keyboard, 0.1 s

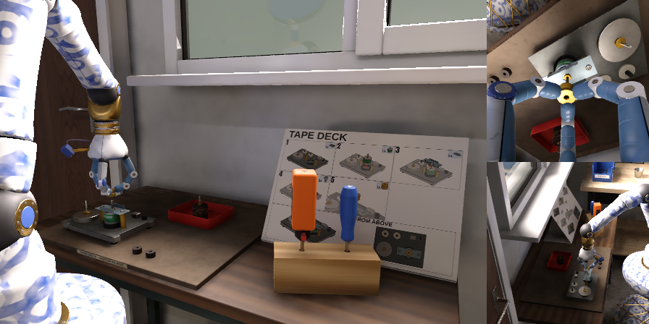R -329 258 868, -1 100 0, -2 0 100, 16, tips 0 -18 132, 14 7 132, -13 7 132. Base. Camera 377, 0 20 98, 100 1 0

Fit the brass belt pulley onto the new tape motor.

> d1 x15 index 1 0 1 middle -1 1 1
